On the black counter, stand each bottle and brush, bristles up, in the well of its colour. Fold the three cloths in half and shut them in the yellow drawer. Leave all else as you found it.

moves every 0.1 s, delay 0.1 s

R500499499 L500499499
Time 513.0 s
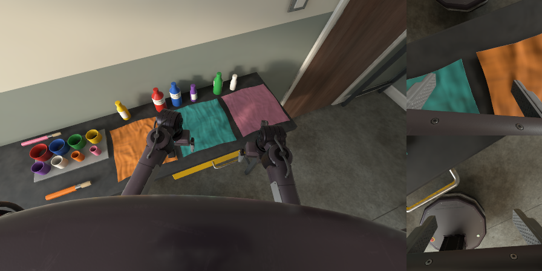C561 R554675319500600500600500495110e557620229 L474671331500600500400500505110e445620245 E503561

E509499
E533496
E566491
E599487
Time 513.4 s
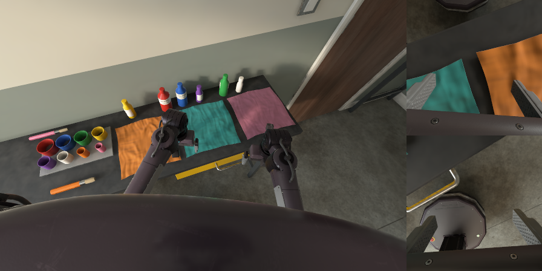C560 R560675315500600500599500487110e556620224 L481671332500600500401500513110e446620249 E507561

E622484
E631483
E624483
E603486
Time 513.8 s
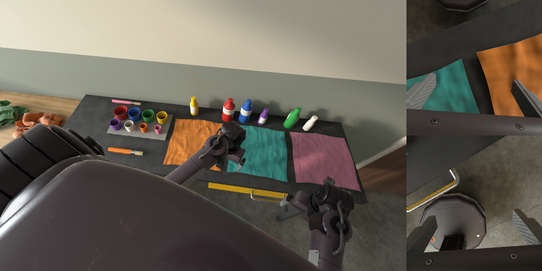C557 R588676281500600500584500446110e546621200 L524671330500600500416500554110e456621270 E533557

E569491
hold
hold
hold
